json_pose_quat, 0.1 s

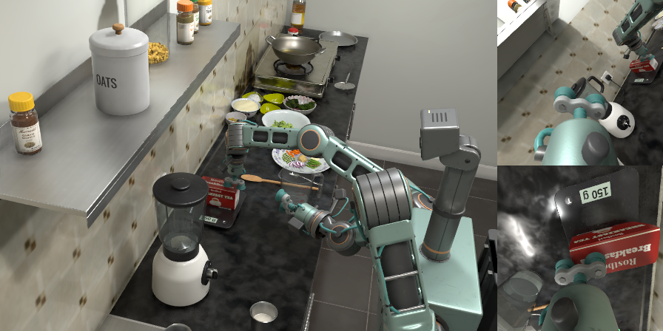R 646 -526 104, 0 0 -100, 100 -1 0, 40. L 416 -71 418, 87 -50 0, -22 -38 -90, 40. Camera 264 1067 1257, 17 -82 -55, -97 -25 6
{"right": {"position": [0.646, -0.526, 0.104], "rotation": [0.001, 0.711, 0.703, 0.000], "gripper": 0.040}, "left": {"position": [0.416, -0.071, 0.418], "rotation": [0.208, -0.480, 0.518, -0.676], "gripper": 0.040}}

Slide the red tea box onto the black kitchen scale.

{"right": {"position": [0.642, -0.525, 0.127]}}
